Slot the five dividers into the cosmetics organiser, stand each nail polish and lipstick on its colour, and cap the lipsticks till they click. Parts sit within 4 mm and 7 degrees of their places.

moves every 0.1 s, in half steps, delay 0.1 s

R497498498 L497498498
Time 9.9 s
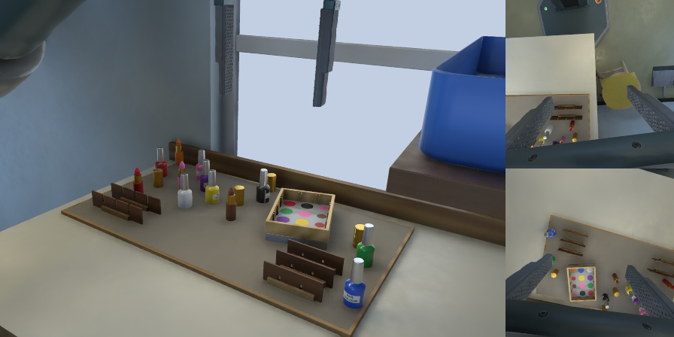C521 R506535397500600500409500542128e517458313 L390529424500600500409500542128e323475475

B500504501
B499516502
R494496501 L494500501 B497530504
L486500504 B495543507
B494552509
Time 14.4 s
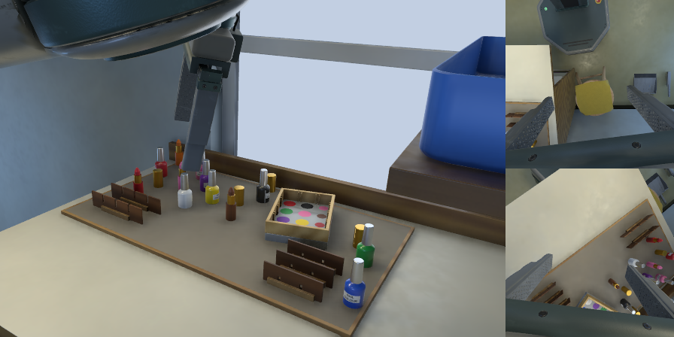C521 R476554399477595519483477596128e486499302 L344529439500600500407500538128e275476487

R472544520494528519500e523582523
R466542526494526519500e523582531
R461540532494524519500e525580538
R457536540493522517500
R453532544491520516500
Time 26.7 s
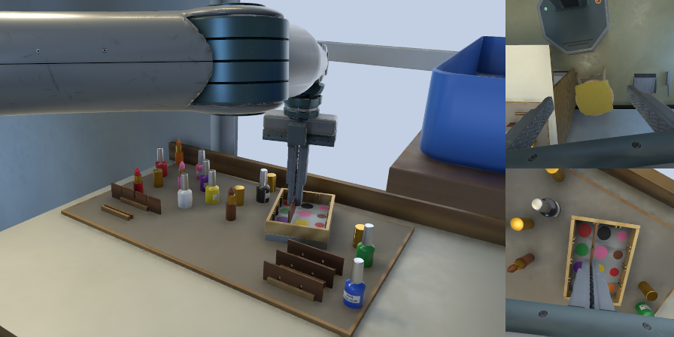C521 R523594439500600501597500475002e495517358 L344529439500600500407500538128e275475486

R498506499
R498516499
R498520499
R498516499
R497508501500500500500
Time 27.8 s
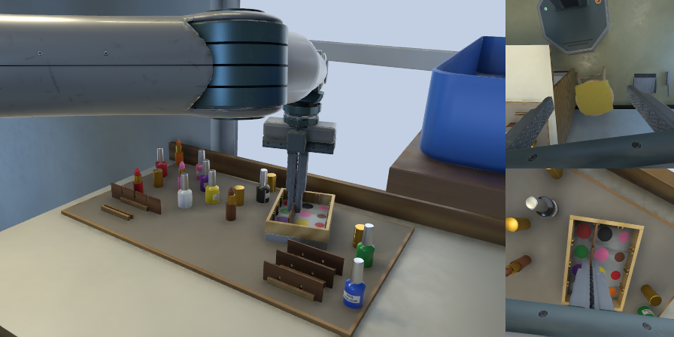C521 R523598439500600500597500476002e495518359 L344529439500600500407500538128e275475486

hold
hold
R498482499
R498458499
R488432501500496500500
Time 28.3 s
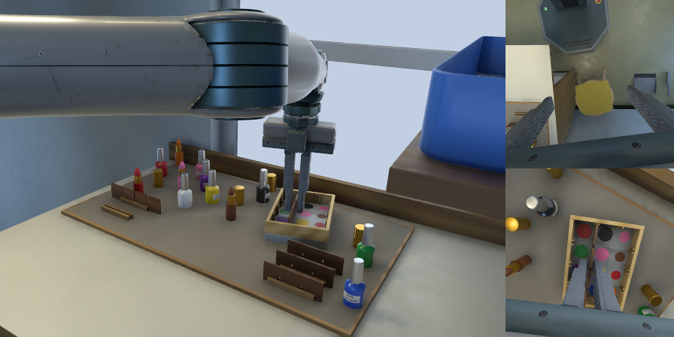C521 R523596439500600500597500476012e495517359 L344529439500600500407500538128e275475486

R470412504500486500500
R446416508500476500512
R424438512500468500500
R412466515500462500500e498484504
R408482515500458500500e499490508
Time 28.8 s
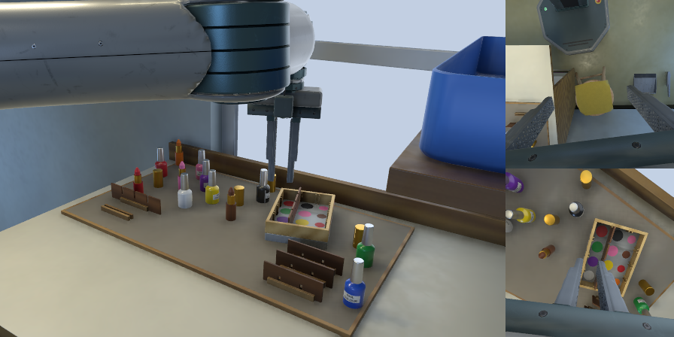C521 R511582441501600500600499493024e495512357 L344529439500600500407500538128e275475486

R402490517499454502500e497490516
R396496517499454502500
R386500519499454502500
R378502522500454500500
R371504523500452500500
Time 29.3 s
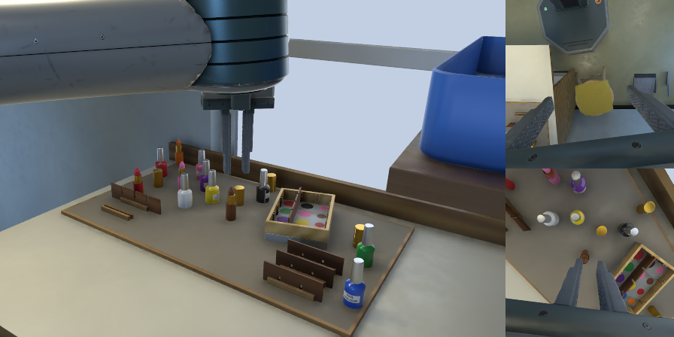C521 R488581446501600500596499528024e495511360 L344529439500600500407500538128e275475486

R369506522499452502500
R374508522499452502500e489494554
R381510521499454502500
R391512519499454502500
R400516516499454502500
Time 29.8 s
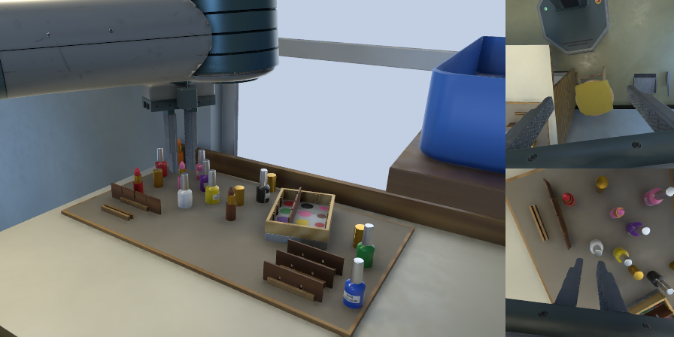C521 R462584450501600500580499560024e492510371 L344529439500600500407500538128e275475486

R406522514499454502500
R403532515500458500500
R413542513500464500500
R433548512502470501500e482518549
R458544505501478503500
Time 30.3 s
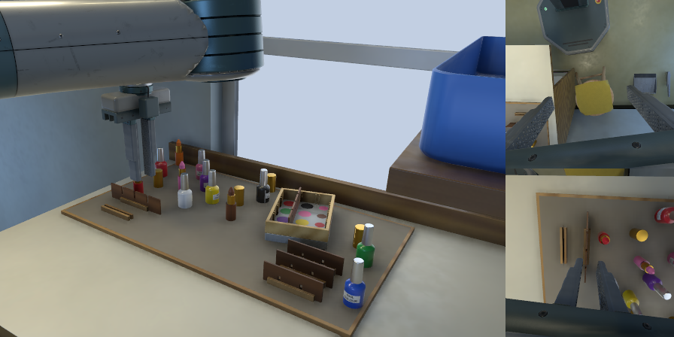C521 R442593454501600500557500582024e489513383 L344530439500600500407500538128e275475486

R479526502
hold
R496500498500498500500
R498498499
hold
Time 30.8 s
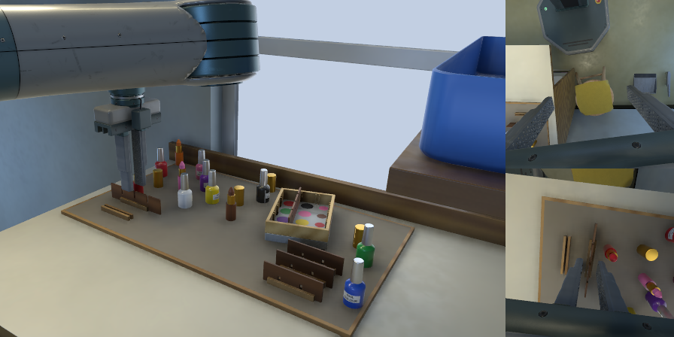C521 R441595454500600500553500585024e488514385 L344529439500600500407500538128e275475486

hold
hold
R498514499
R498530499
R498538499
R500532500
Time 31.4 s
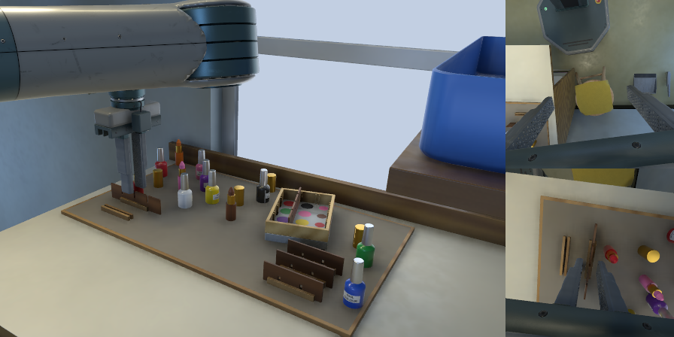C521 R441598454500600500553500585024e488517385 L344529439500600500407500538128e275475486

hold
hold
R498500499
R499498497500500500476
hold
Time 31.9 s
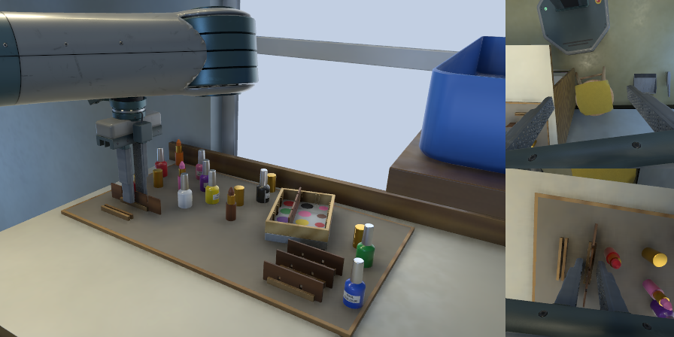C521 R441602454500600500553500585024e488518386 L344529439500600500407500538128e275475486

R498498499
hold
R496496498
R496482498500502500500
R498464499500504500500
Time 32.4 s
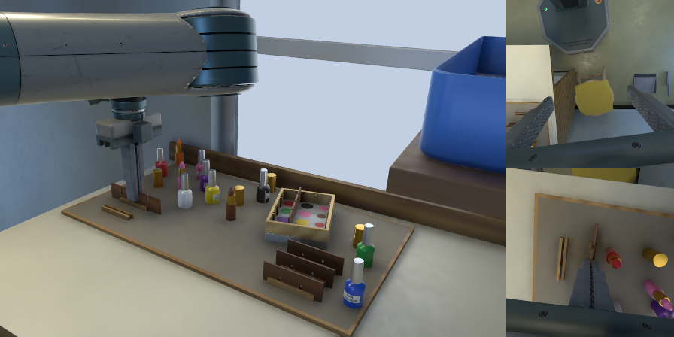C521 R441601454500600500554500584002e488518385 L344530439500600500407500538128e275475486

R501436498500512500500
R506414496501522498500
R520402494501534498500e505452480
R540404489500540500500e507454470
R568424487500542500500e513468456
